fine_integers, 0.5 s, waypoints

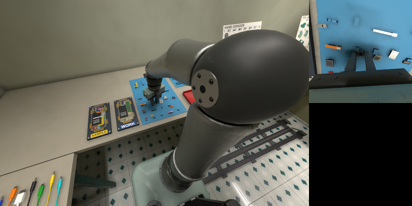R 386 -10 13, 0 -1 -100, 29 -96 1, 21. Camera 5 124 485, 61 -22 -76, -33 -94 0
38569,-960,1322,31011,4587,3,2088

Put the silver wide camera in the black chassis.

38572,-957,1321,31012,4589,-1,1147
